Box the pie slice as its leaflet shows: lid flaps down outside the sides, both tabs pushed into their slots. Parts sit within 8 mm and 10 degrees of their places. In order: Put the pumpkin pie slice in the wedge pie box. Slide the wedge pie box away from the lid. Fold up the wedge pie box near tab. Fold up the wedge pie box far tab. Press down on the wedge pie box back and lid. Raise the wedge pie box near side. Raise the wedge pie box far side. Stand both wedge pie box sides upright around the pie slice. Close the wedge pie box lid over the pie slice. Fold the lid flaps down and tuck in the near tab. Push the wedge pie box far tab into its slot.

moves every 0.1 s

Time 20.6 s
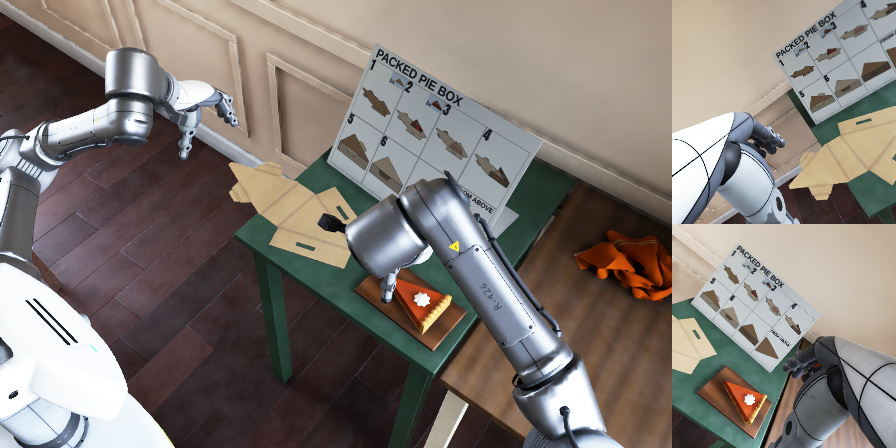C553 R530695373500600500560500580103t509490633i525612635m507613635r489613631e569673290 L442705451500600500441500420104t509510633i525388635m506387635r489387631e357708435

R500499499 L500499499
B501501506
B505503521
B510506538
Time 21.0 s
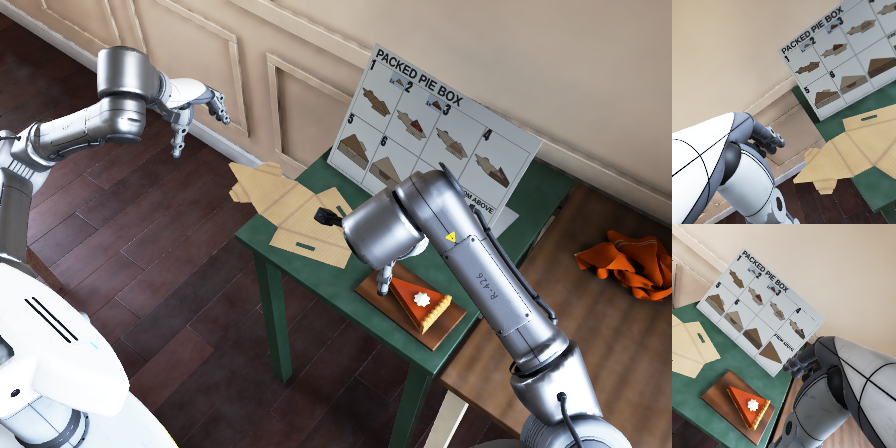C553 R527695378500600500556500583103t509490633i525612635m507613635r489613631e569673295 L436705453500600500444500417104t509510633i525388635m506387635r489387631e353708434

B513508551
B514509556
B513509551
B509507538
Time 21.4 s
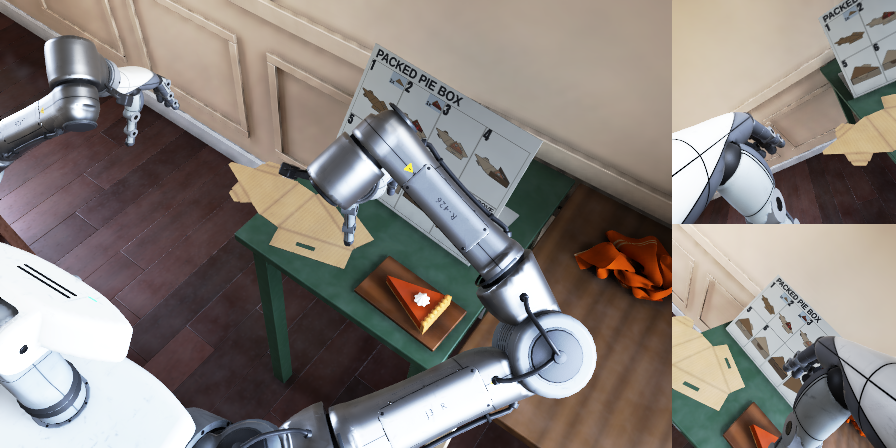C553 R513696400500600499544501590103t509490633i525612635m507613635r489613631e567673325 L414705462500600500456500410104t509510633i525388635m506387635r489387631e332708429

B504503520
hold
hold
hold
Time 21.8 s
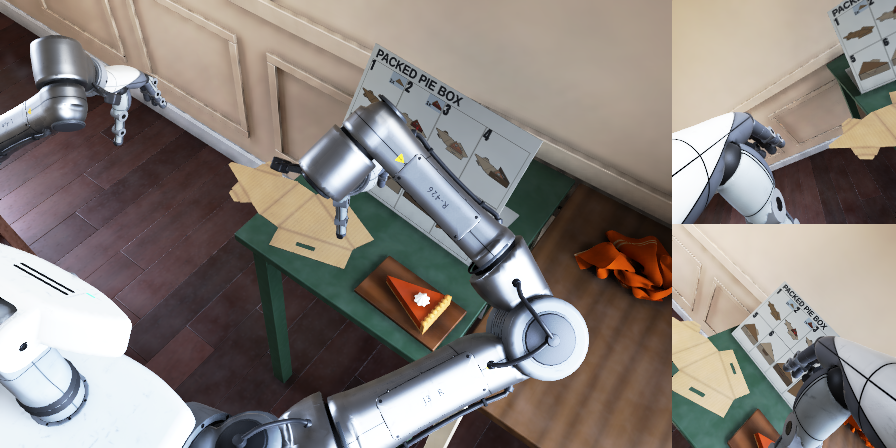C553 R510695403500600500541500591103t509490633i525612635m507613635r489613631e565673332 L408705461500600500459500409104t509510633i525388635m506387635r489387631e327708428

hold
hold
hold
hold
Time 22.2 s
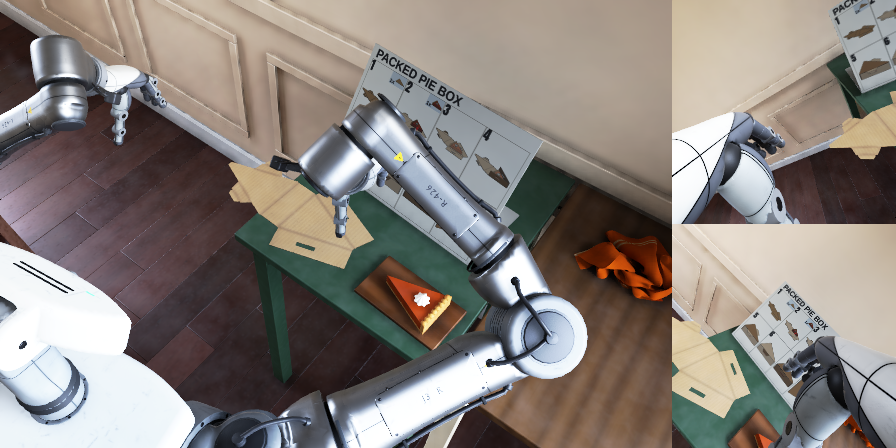C553 R510695404500600500541500591103t509490633i525612635m507613635r489613631e565673332 L408705462500600500459500409104t509510633i525388635m506387635r489387631e327708428

hold
hold
R510516496500503500500
R521532493500506499500
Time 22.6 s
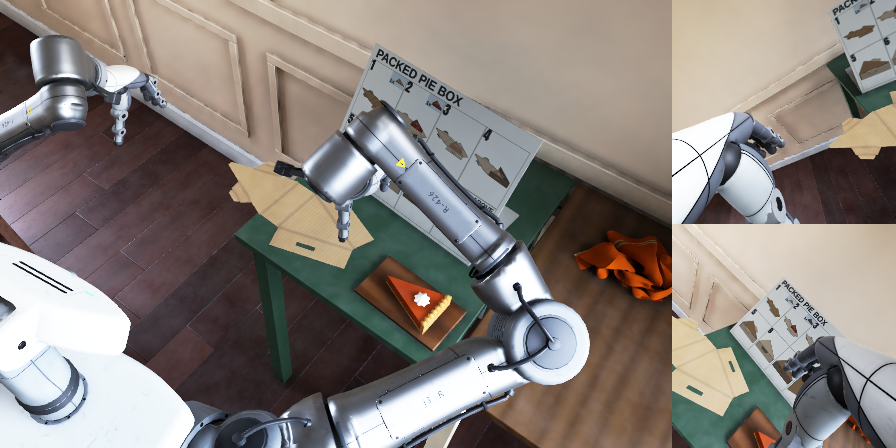C553 R512700403500600500544500590103t509490633i525612635m507613635r489613631e566674330 L407705462500600500459500409104t509510633i525388635m506387635r489387631e327708428

R527540491500507499500
R527539491500507499500
R526539491499507499500
R525539492499507499500
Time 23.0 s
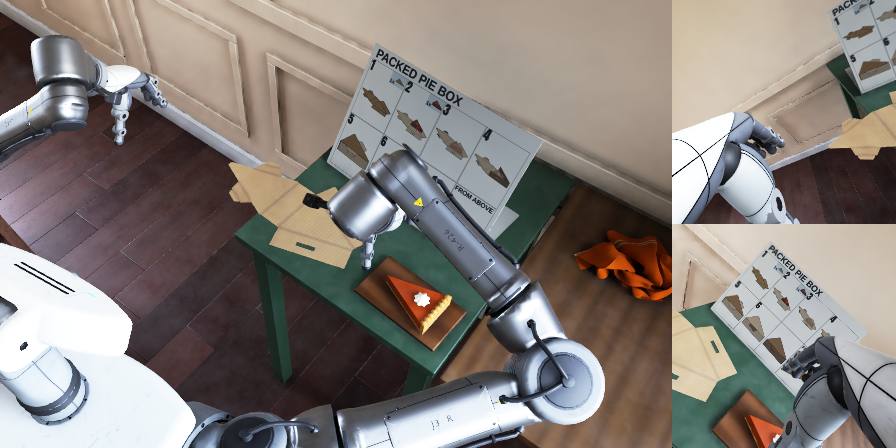C553 R523715400501600499552500585103t509490633i525612635m507613635r489613631e571681320 L408705462500600500459500409104t509510633i525388635m506387635r489387631e327708428

R525539492500506499500
R526538492500507499500
R526538491500507499500
R525539492500507499500
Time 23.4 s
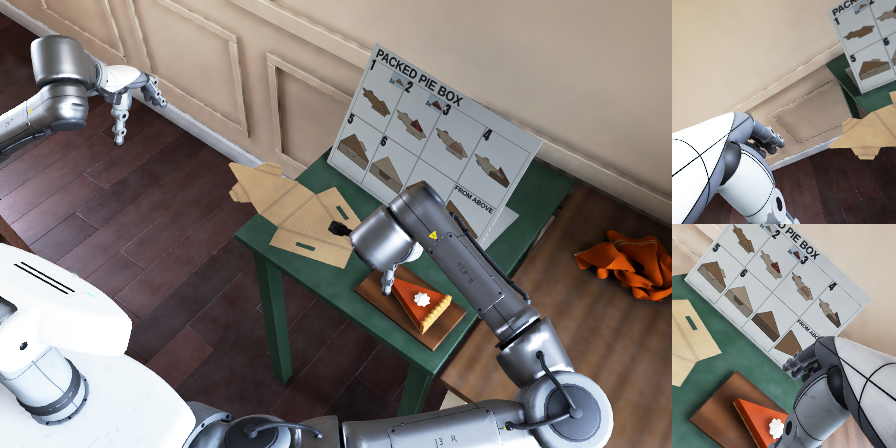C553 R535734397502600498561500579103t509490633i525612635m507613635r489613631e573688311 L408705462500600500459500409104t509510633i525388635m506387635r489387631e327708428

R525539492500506499500
R522537493500506499500
R514523495
hold
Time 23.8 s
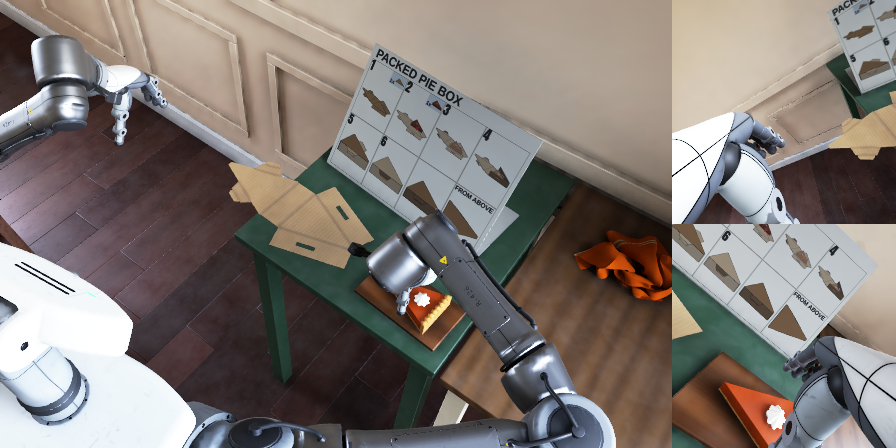C553 R543747395503600497566500575103t509490633i525612635m507613635r489613631e574693305 L408705462500600500459500409104t509510633i525388635m506387635r489387631e327708428

hold
hold
R499499499
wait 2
R499498499
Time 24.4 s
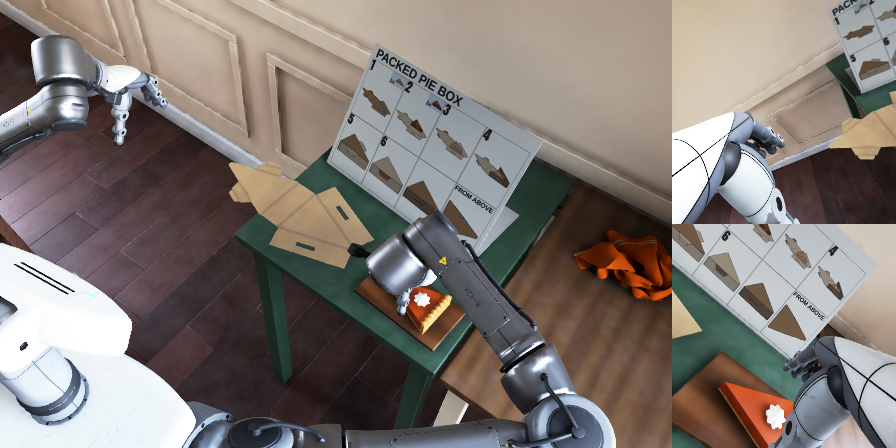C553 R543747395503600498566500575103t509490633i525612635m507613635r489613631e574693304 L408705462500600500459500409104t509510633i525388635m506387635r489387631e327708428

hold
R499499499
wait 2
R500510499t500503501i500497501m500497500r500497500
R501520500t501507501i500493501m500493500r500493500
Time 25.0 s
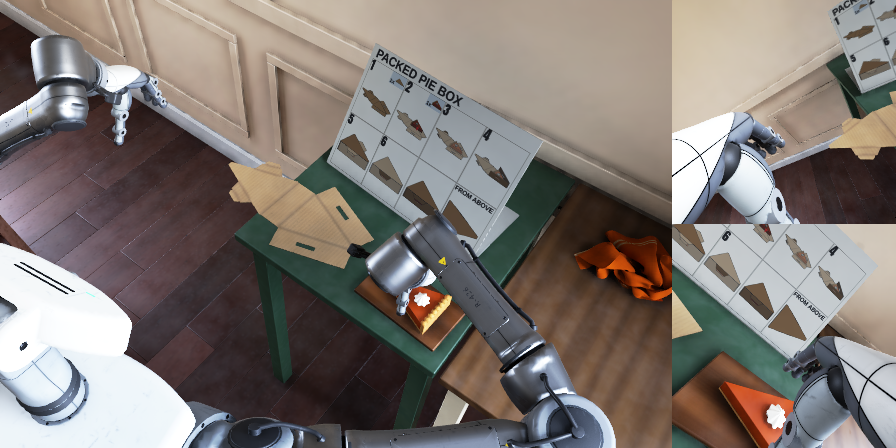C553 R543748394503600498566500575103t509490633i525612635m507612635r489613631e574693304 L408705462500600500459500409104t509510633i525388635m506387635r489387631e327708428

R501525500500501500500t502510500i500490500m500490500r500490500
R500523499t502510500i500490500m500489500r500489500
R499516499t502509499i500491499m500489500r500489500
R499509499t501509500i500491500m500489500r500489500
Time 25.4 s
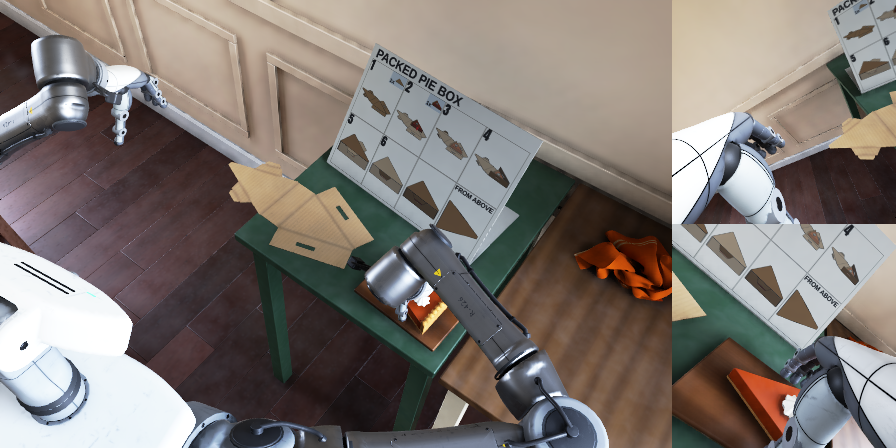C553 R543758395503600497567500574080t511503634i525599636m506599635r489599631e574698305 L408705462500600500459500409104t509510633i525388635m506387635r489387631e327708428

Rt502510500i500490500m500489500r500489500
Rt502511500i500490500m500489500r500494500
Rt502511500i500489500m500489500r500503500
Rt500499500i500489500m500489500
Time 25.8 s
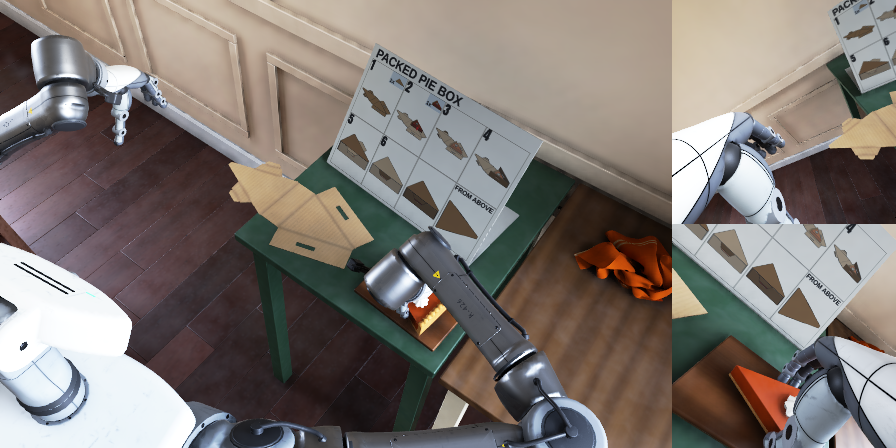C553 R543759395503600497567500574056t513514634i525586636m506586635r489592631e574699305 L408705462500600500459500409104t509510633i525388635m506387635r489387631e327708428

Rt500499500i500493500m500499500r500500499
Rt500504500i500501500r500499500
Rt501507500r500499500
Rt501508500i500501500m500498500r500499500 Li499500500m500507500r500502500
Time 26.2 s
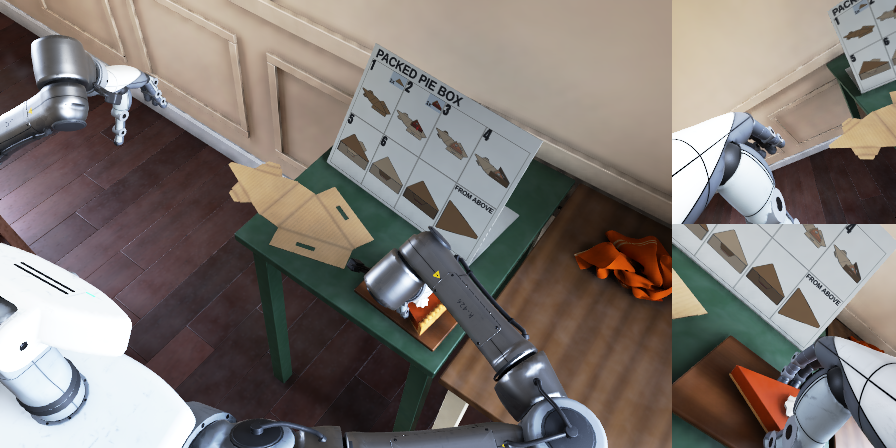C553 R543759395503600497567500574054t513514634i525582636m506586636r489593631e574699305 L408705462500600500459500409104t509510633i525388635m506387635r489387631e327708428

Rt500505500r500499500 Li496500500m499528494r499521500
Rt500504500m500495499 Li493500500m499554474r499555485
Rt500504500r500499500 Li493500500m500556451r500563458
Rt500504500 Lm501535457r501545444
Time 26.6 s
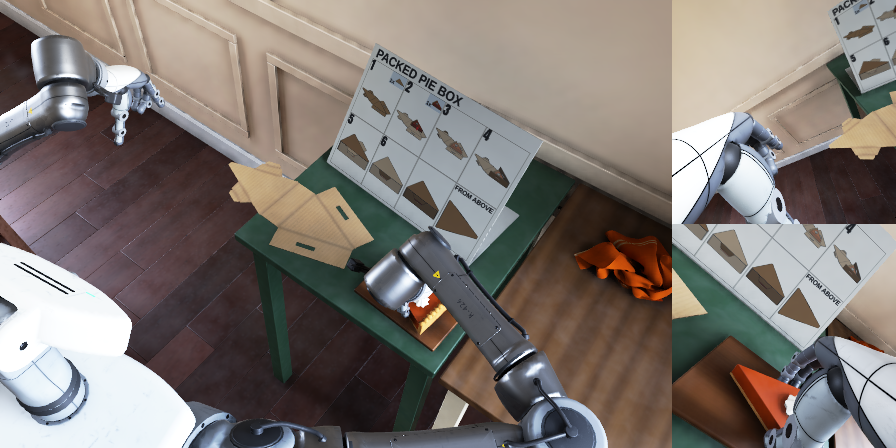C553 R543759395503600497567500574052t513515634i525582636m507585636r489592631e574699305 L408705462500600500459500409079t509510633i519388635m505441610r487440616e327708428

Lm501512475r502517456
Lm501503492
Lm500500494
Lr500500498
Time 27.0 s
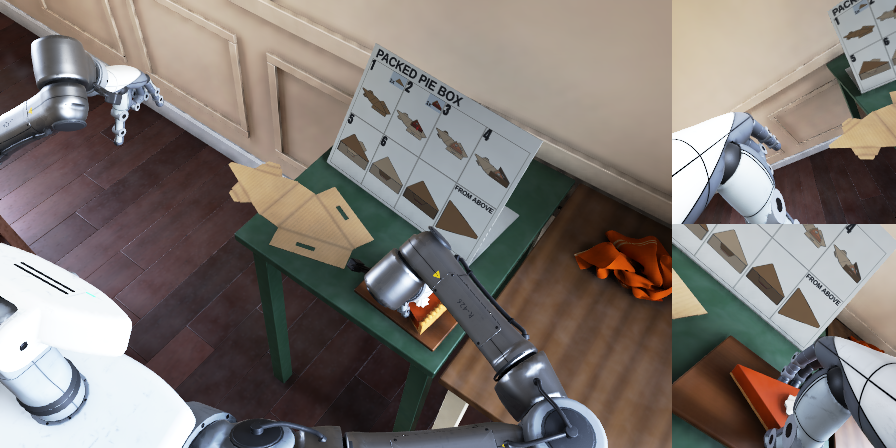C553 R543759395503600497567500574051t513515634i525581636m507585636r489592631e574699305 L408705462500600500459500409073t509510633i517388634m507453583r489457572e327708428

hold
hold
R500496500 Lt500496501i499507502
R500491500 Lt501493501i499510502
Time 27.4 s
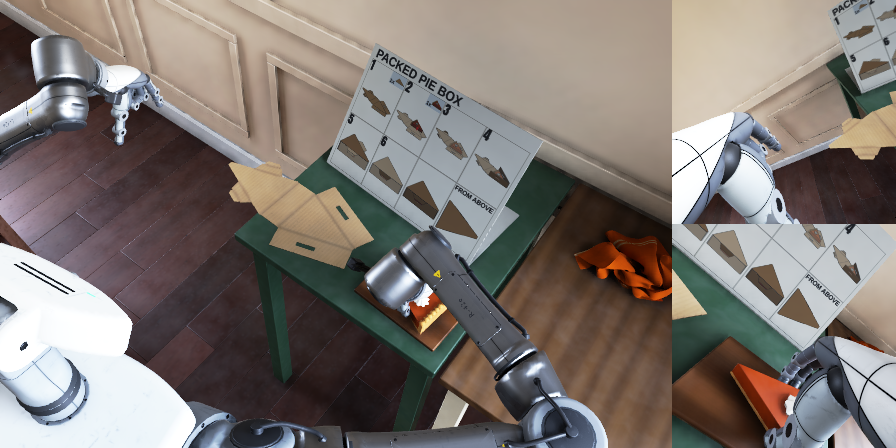C553 R543758395503600497567500574051t513516634i525581636m507585636r489592631e574698305 L408705462500600500459500409070t509508634i516391635m506453580r489457571e327708428

R499485500500501500500 Lt502490501i500512501
R497483501500503500500 Lt502490500i500511500
R494486504500508500500t500504499i500499499m500496499r500499500 Lt501491499i500509499
R492492507500513500500 Lt502491500i500509500
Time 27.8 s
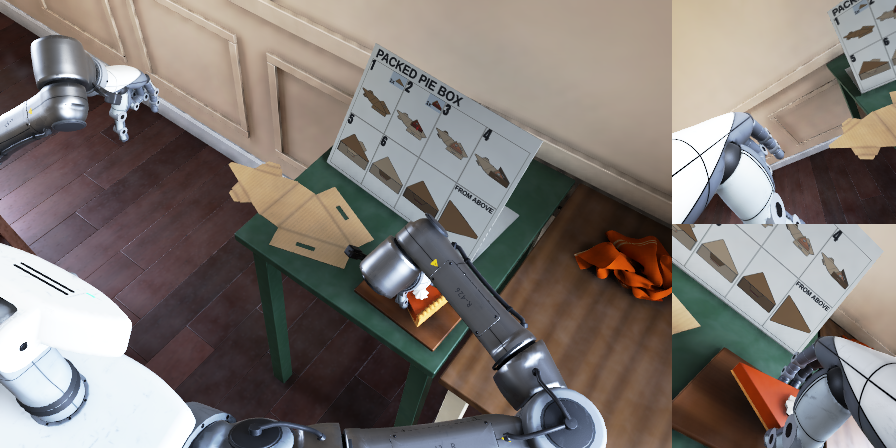C553 R542752396502600497573500568050t513516634i525581635m507585635r489591631e574697308 L408705462500600500459500409050t511496634i516406635m506453580r489457571e327708428

R490496509500517500500 Lt501490500i500510500
R489499510500518500500 L501502499501501499500t502490500i500511500
R488500510500519499500 L509513494505504496500t502490500i500511500e488506493
R488500510499519499500e489499539 L517526488510507492500t502490500i500511500e483517487
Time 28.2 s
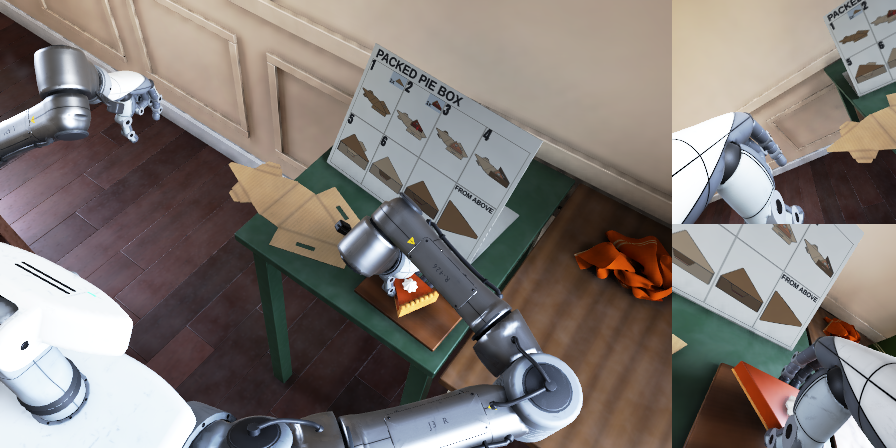C553 R537752400501600497589500546050t513516634i525581635m507585635r489591631e571701322 L411709461503600505456506411032t513484634i516418636m506453580r489457571e326709427

R488500510499519500500e488489538 L521533486512509490500t501491500i500511500
R489499511500519500500e487483536 L522534486513510490500t501493500i500506500
R489500511500519499500 L523535486513510490500t501493500i500506500
R490499510500519499500e486485534 L523535486512510489500t501491500i500505500
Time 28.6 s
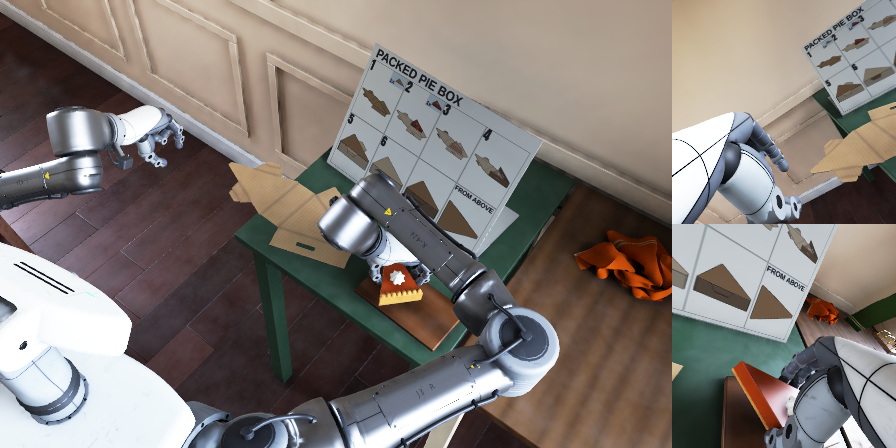C553 R532753405501600496598500520050t513516634i525581635m507584635r489591631e566696336 L421723456519596521446528421018t514474634i516427636m506453580r489457571e322725420

R489500510500519500500e484480532 L523535486512510489500t500496499i501509498m500500499r500500499
R489498510500519500500e483481530 L523535485513510490500t500501500i500502500m501500500r500499500
R489499509499518500500t499504500r500499500e482486529 L523535486513510490500t500500501m500500501
R490500510499518500500e482485526 L523536487513510489500t500499500i499500500m500500501
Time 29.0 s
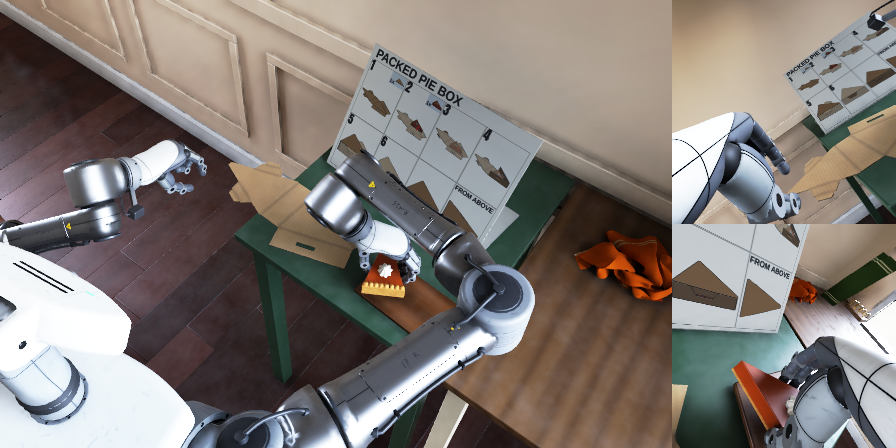C553 R528753410500600496600500491050t513516634i525581635m507584635r489590631e558688349 L432738452536587534441549436014t515472634i517431636m507453580r489456571e322747408

R490500510500519500500e481483525 L523535487513510489500t501486497i501513496m500500498r500500498
R489500510500519500500t499504500e481486523 L521534487512509490500t501497500i500499500m500500499r500501500
R489498510500519500500t499504500e480487523 L513520491508506494500
R490499510500518500500t499503500e479487522 L505508495i499492502m500500501r500500501
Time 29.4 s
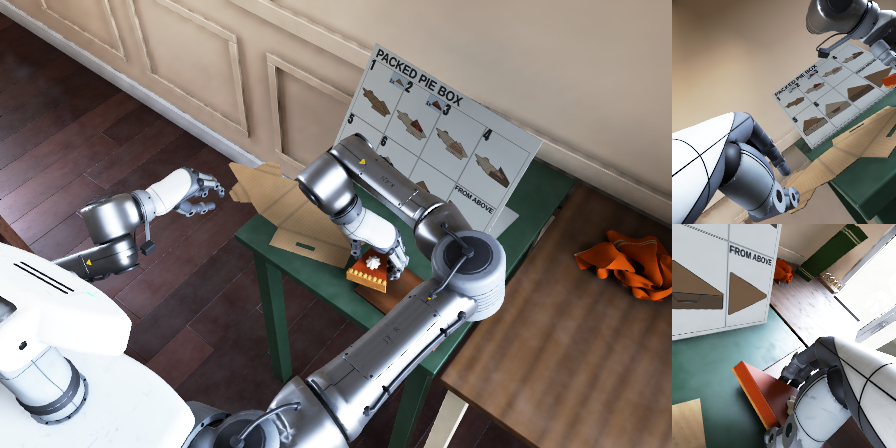C553 R523753414499600496593500463049t513517634i525581635m507584635r489590631e550682359 L439748448548577541441563450009t516467634i517432635m507453579r489457571e324764392

R490499510500518500500t499504500m500496500e479486520 L501501498501501499500
R489500510500519500500t499504500e479490519
R489499510500519500500t499504500r500499500e479491518
R490500509500519500500t499504499i500499500e478489517
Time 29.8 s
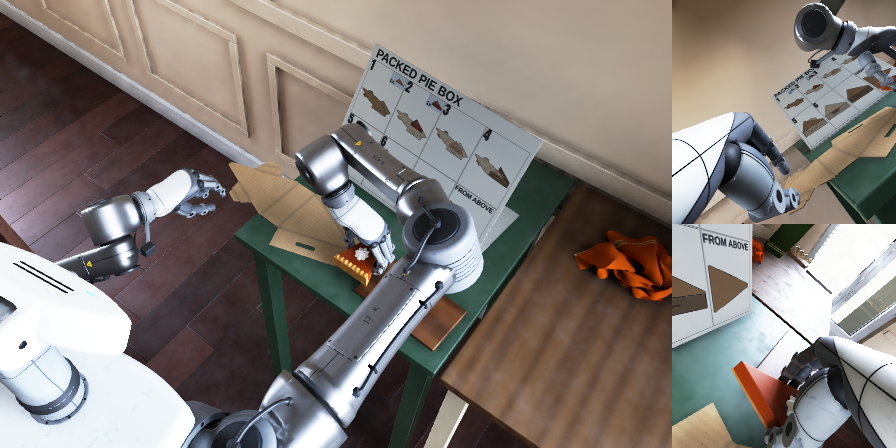C553 R519753418498600496581499442049t513517634i525581635m507584636r489590631e541677367 L439749448549577541441564451010t515468634i517431635m507453580r489456571e324764392

R490499509501518500500t499504499m500496499e478489516
R490499510501518500500t499504499e479493515
R489499510500519501500t499504499e479497515
R490500509500519501500t499504499e480497513
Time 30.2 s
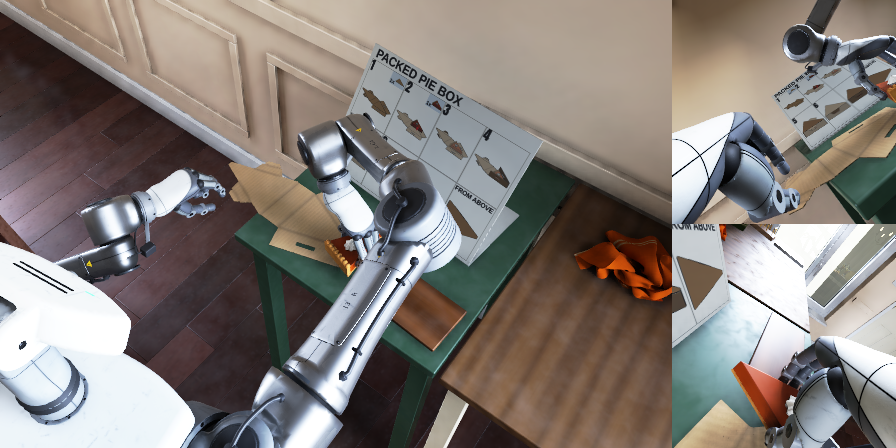C553 R514754424497600497559499419049t513517634i525580635m507584636r489589631e532673373 L439749448549577541441564451010t515468634i517431635m507453580r489456571e324764392

R490500509501518500500t499504499e483503512
R490499509501518500500t499504500e487512512
R490500509500519501500t499504500e490516509
R490500509500519501500t499504500
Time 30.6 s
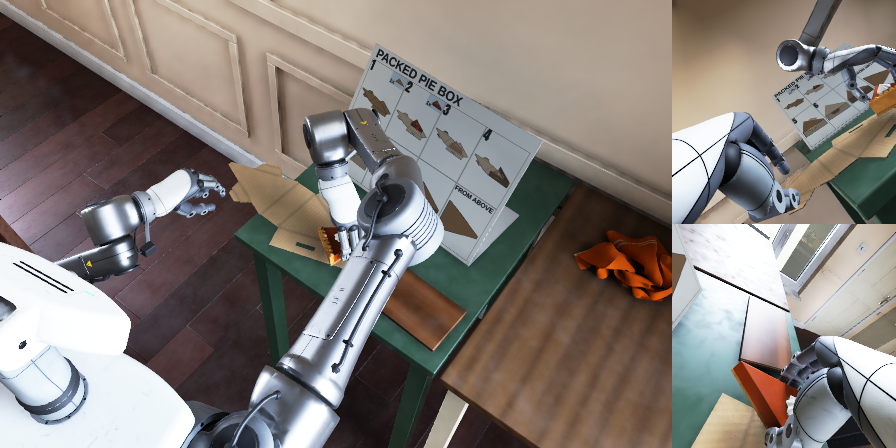C553 R510754428497600498534499406049t513517634i525580635m507584636r489589631e526676378 L439749448549577541441564451010t515468634i517431635m507453580r489456571e324764392

R490500509501519500500t499504500
R490500509501519500500t499504499 L500499499
R489500509500518500500t499504499
R490500509500518500500t499504499
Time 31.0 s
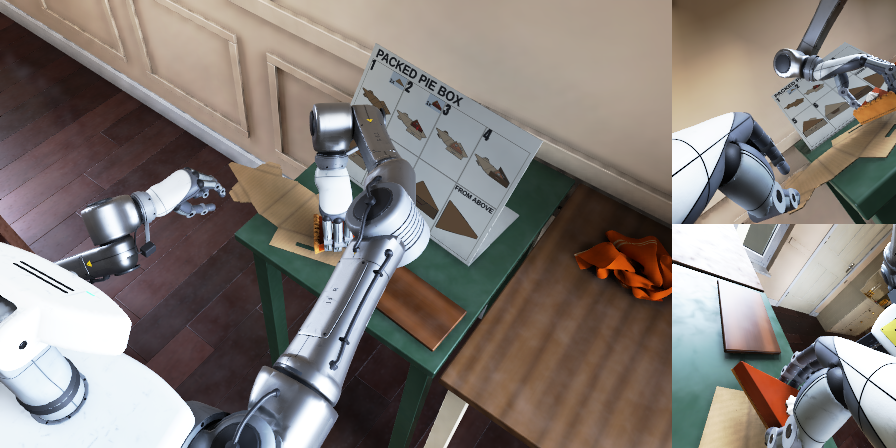C553 R505754433497600499507499400048t513517634i525580635m507584636r489589631e522682381 L439749448549577541441564451010t515468634i517431635m507453580r489456571e324764392

R490500509501519500500t499504500
R490500509501519501500t499504500
R489499509501519501500t499504500
R490500509501519500500t499504500
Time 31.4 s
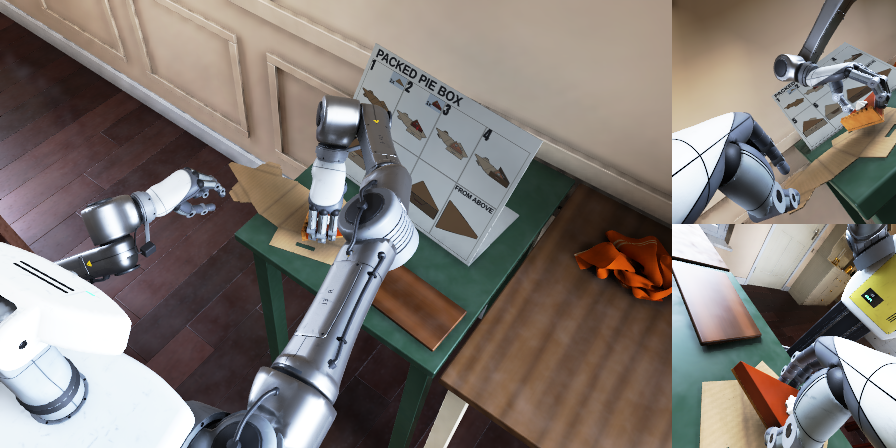C553 R500755438496600501478500402048t513517634i525580635m507584636r489589631e519687383 L439749448549577541441564451010t515468634i517431635m507453580r489456571e324764392

R490500509501519500500t499504499
R490500508500518500500t499504499
R490500508500518501500t499504499
R489500509501519501500t499504500
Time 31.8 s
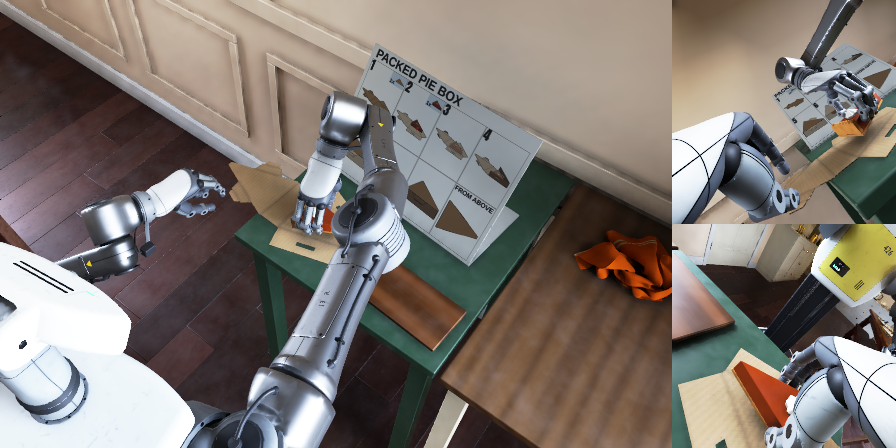C553 R496755442497600501452499412048t513517634i525580635m507584636r489589631e517692384 L439749448549577541441564451010t515468634i517431635m507453580r489456571e324764392

R490499509501519500500t499504500
R491499508501517500500t499504500
R494499504501511500500t499504499
R498499500t499504499
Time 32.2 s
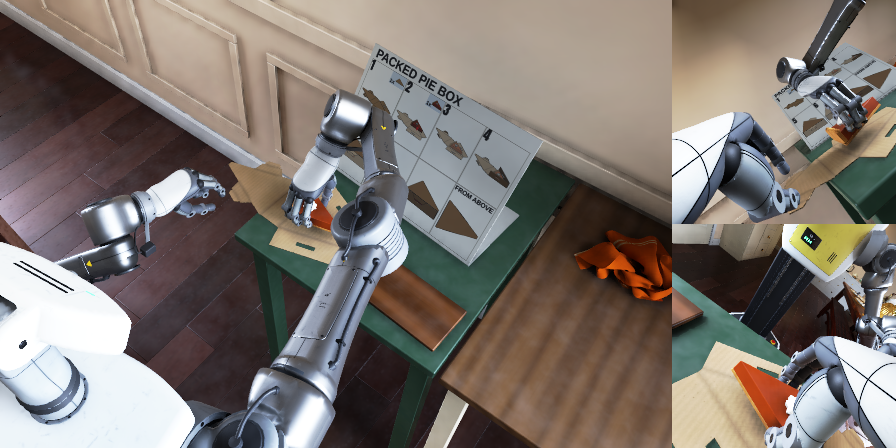C553 R492755446498600502435500424048t513517634i525580635m507584636r489589631e516694384 L439749448549577541441564451010t515468634i517431635m507453580r489456571e324764392

Rt498504499
Rt498504500
Rt498504500
Rt498504500
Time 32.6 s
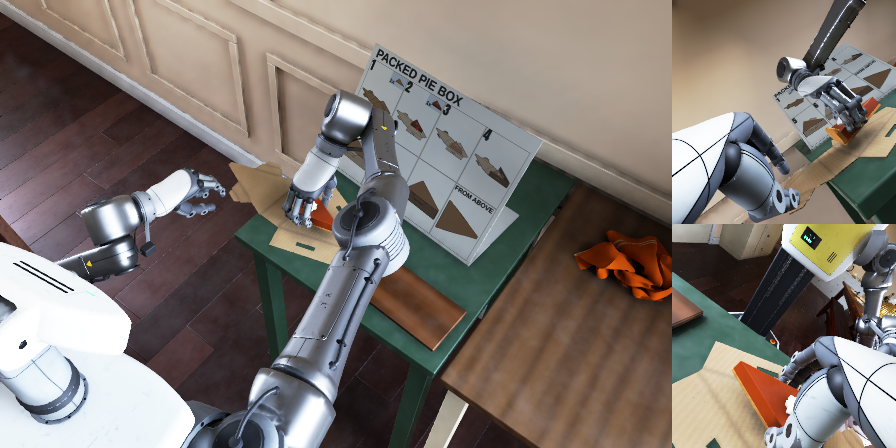C553 R493755446497600503435500424048t513517634i525580635m507584636r489589631e517694384 L439749448549577541441564451010t515468634i517431635m507453580r489456571e324764392

Rt498504499 L501498498
R501499497t498504499
Rt498504499
Rt498504500
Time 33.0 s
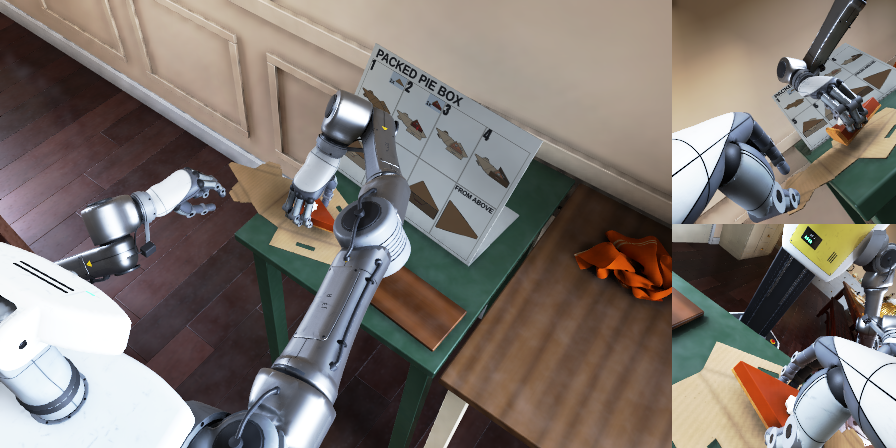C553 R493755445497600503435500424048t513517634i525580635m507584636r489589631e517694384 L439749448549577541441564451010t515468634i517431635m507453580r489456571e324764392

Rt498504500
Rt498504500
R501502497501498502500t498504499
R503509497502495505500t498504499
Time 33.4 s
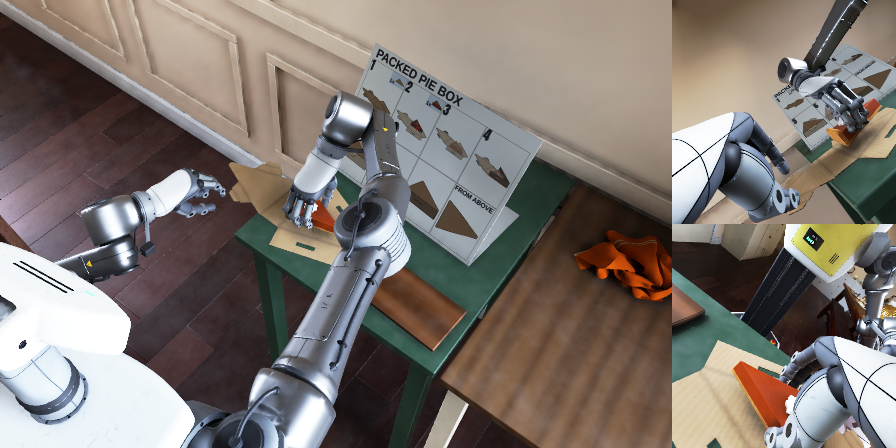C553 R493756445495600503437500423048t513517634i525580635m507584636r489589631e518694384 L439749448549577541441564451010t515468634i517431635m507453580r489456571e324764392

R504513497502495505500t498504499
R502512497501497503500t498504500
R500508497t498504500
R500503498t498504500
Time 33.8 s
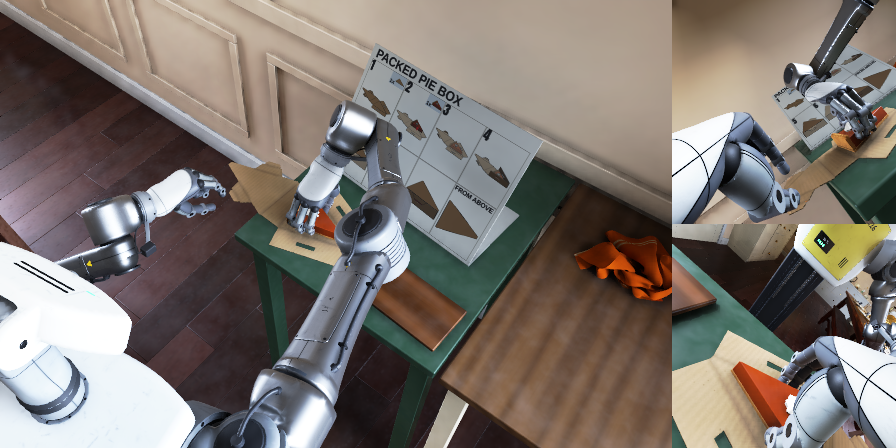C553 R493761445491600504440498420048t513517634i525580635m507584636r489589631e518698383 L439749448549577541441564451010t515468634i517431635m507453580r489456571e324764392

Rt498504499
Rt498503499m500496499
Rt498503499
Rt499502500m500498500
Rt500500501m500500501
Ri500501500m500501500r500501500
Rt500499500
Ri500502500m500501499r500502500
Rt500498500i500502500m500502500r500502500
Rt499495500i500506500m500506500r500505500
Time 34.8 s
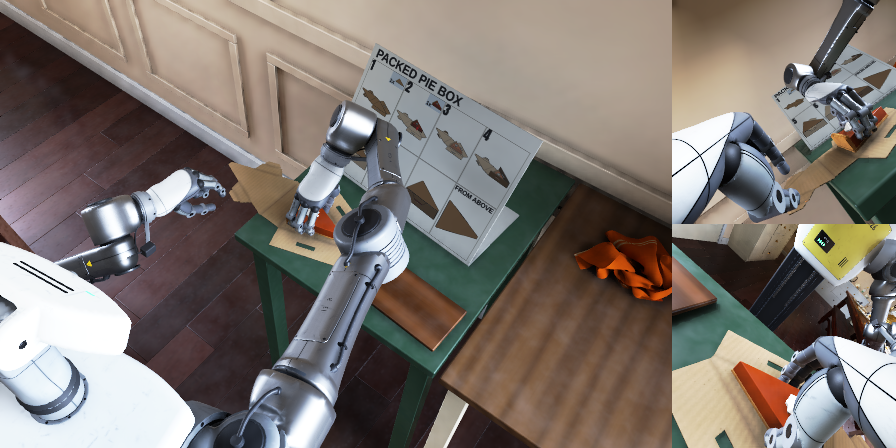C553 R494761445491600504440498420051t513516634i525581635m507585636r489591631e517698383 L439749448549577541441564451010t515468634i517431635m507453580r489456571e324764392

Rt499492500i500510501m500508500r500508500
Rt498490500i500513501m500510500r500510500
Rt498489500i500513501m500510500r500510500
Rt498489500i500512500m500511500r500511500
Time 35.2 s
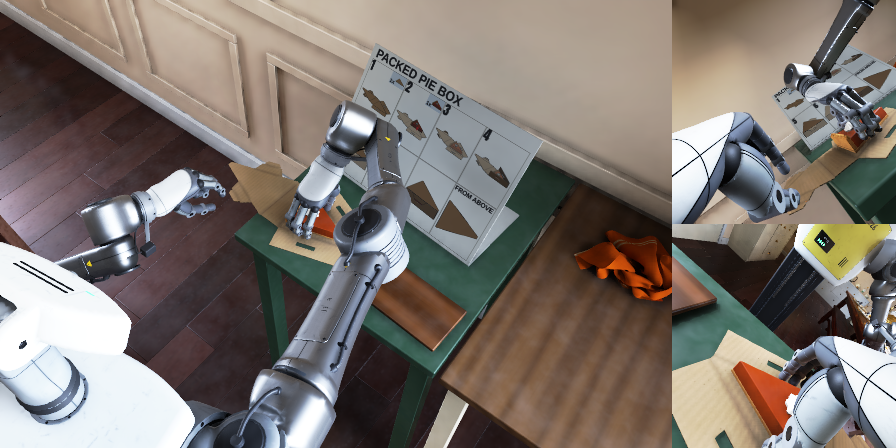C553 R494761445491600504440498420074t511505634i525596636m507597636r489602631e517698383 L439749448549577541441564451010t515468634i517431635m507453580r489456571e324764392

Rt498489500i500509500m500511500r500510500
Rt499493500i500511499m500511499r500508500
Rt499492499i500510499m500509500
Rr500502500
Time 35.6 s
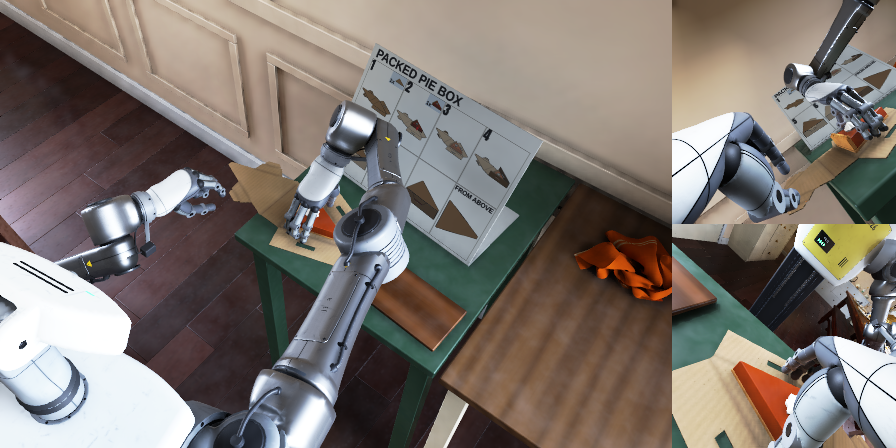C553 R493761445491600504440498420100t509494634i525610635m507610635r489612631e517698383 L439749448549577541441564451010t515468634i517431635m507453580r489456571e324764392

Ri500502500
hold
R505499494498500498500
R511500489496501495500
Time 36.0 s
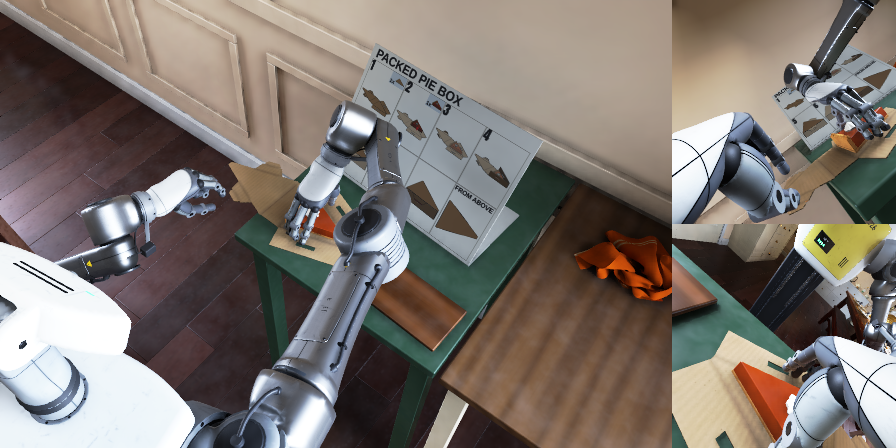C553 R494761444492600503440498420103t509490633i525612635m507613636r489613631e517698383 L439749448549577541441564451010t515468634i517431635m507453580r489456571e324764392

R513501488496502495500
R510502491497502496500
R505503494
R501504497499500499500
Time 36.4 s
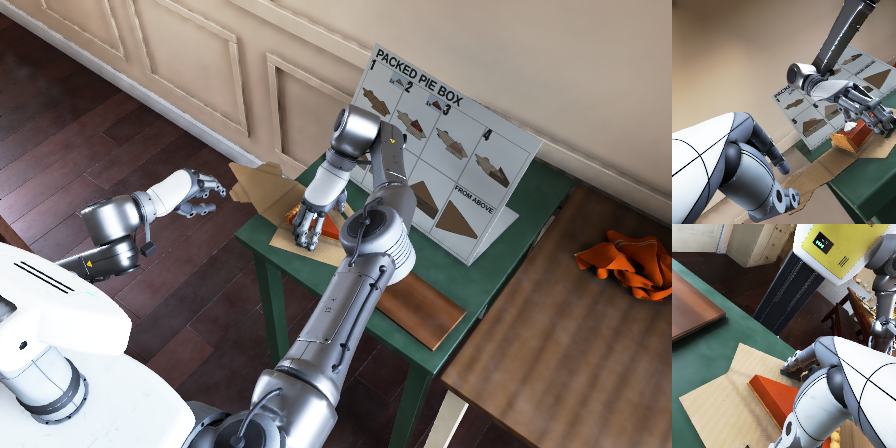C553 R499762441498600499438498422103t509490633i525612635m507613636r489613631e520697382 L439749448549577541441564451010t515468634i517431635m507453580r489456571e324764392

R500503495
R501501492
R502501485
R503501479m500502499
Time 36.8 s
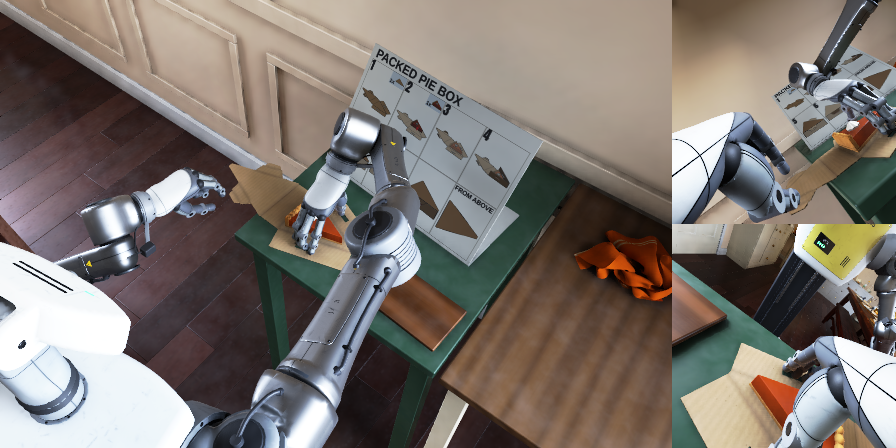C553 R499763439499600498438498422103t509489633i525612635m506611636r489613631e523696381 L439749448549577541441564451010t515468634i517431635m507453580r489456571e324764392

R503501476 L504506500
R503501476e522492486 L509516502
R503501480e516493489 L512523504
R502502485t500501500 L512524504500499500500
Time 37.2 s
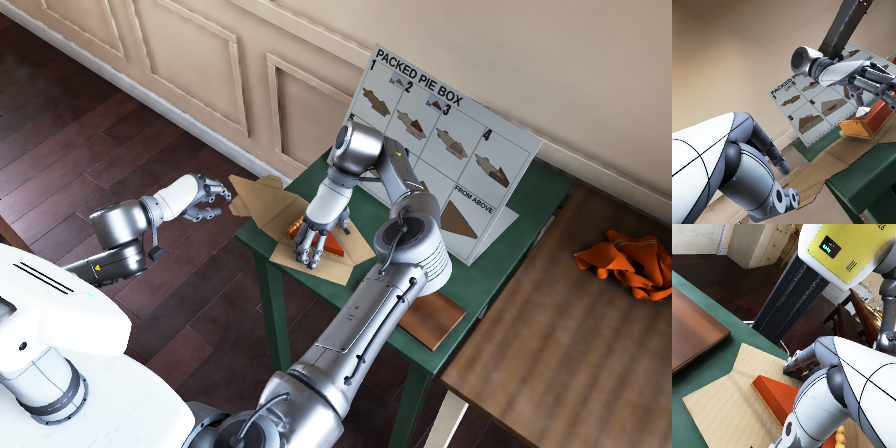C553 R500763430499600499438498422103t509489633i525613635m506612635r489613631e533692375 L442755449549577541441564451010t515468634i517431635m507453580r489456571e327768390

R501502490 L509517503
Rm501502501
Rt500502501
Rt500503501m501503501
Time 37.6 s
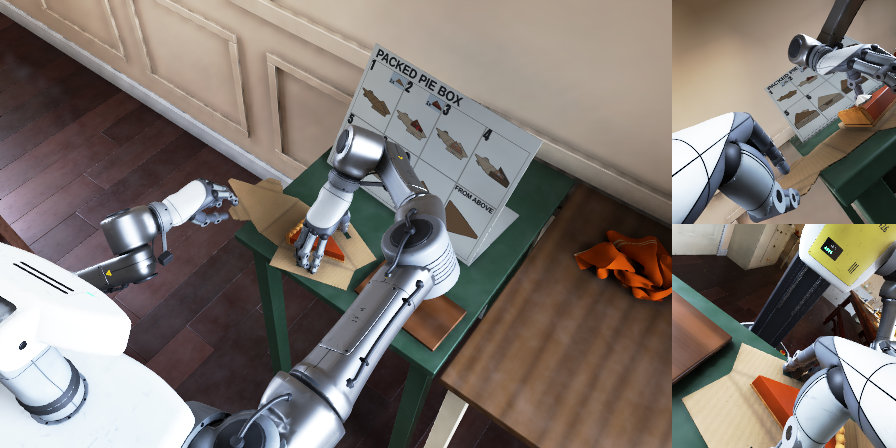C553 R500763428498600498438498422103t509489632i525612635m506612635r489613631e535691373 L445759450549577541441564451010t515468634i517431635m507453580r489456571e330771387

L500500499
L500503500
Rt500503501 L499508501
Rm501503500 L499511501500501500500
